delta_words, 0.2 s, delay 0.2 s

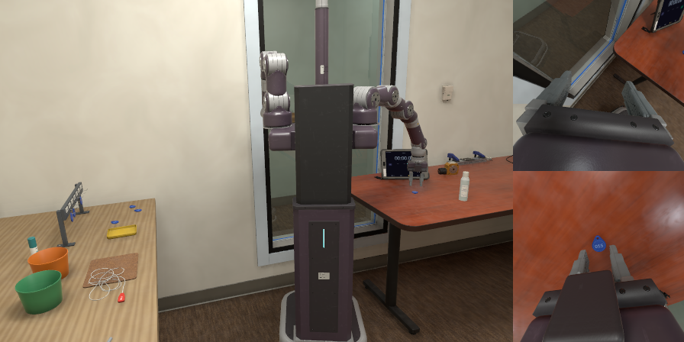R 837 657 1912, -1 100 -1, -95 -1 30, 41. L 155 391 2022, 47 70 54, 72 4 -69, 94. Base. Camera 710, -1 27 96, 100 5 0

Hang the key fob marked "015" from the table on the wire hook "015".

R left 2 down 32 away 3 cw 2 open 4 L right 0 tipaway 0 B500500500
